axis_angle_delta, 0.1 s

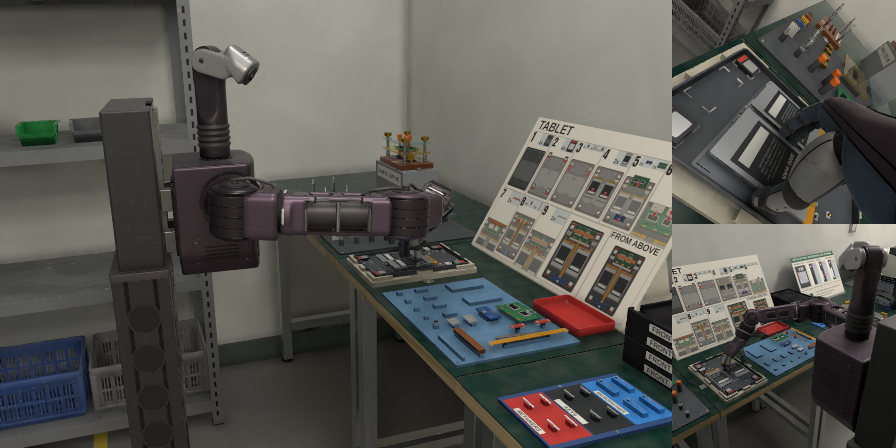R 502 91 28, 0 0 -100, -9 100 0, 54, tips 13 5 105, 20 72 106, 5 72 105, -8 36 47, -18 35 42. Base. Camera -13 -1329 565, 22 93 -28, 97 -23 -2

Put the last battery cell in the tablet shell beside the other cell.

position: 0.1 0.0 -0.4; rotation: -0.53 0.75 0.40 0.6; gripper: 3.9; thumb: 0.0 0.9 0.0; index: 0.0 -0.4 0.0; middle: 0.0 -0.4 0.0; ring: 0.0 0.0 0.0; little: 0.1 -0.1 0.1
base: 0.0 0.0 0.0
